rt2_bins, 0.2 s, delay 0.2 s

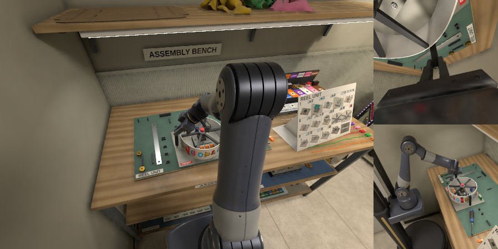R 523 55 149, 23 54 -81, -92 39 0, 16. Base. Camera 21 133 688, 69 -18 -70, -25 -97 0

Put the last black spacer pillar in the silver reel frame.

0 128 128 123 128 128 128 236 128 128 128
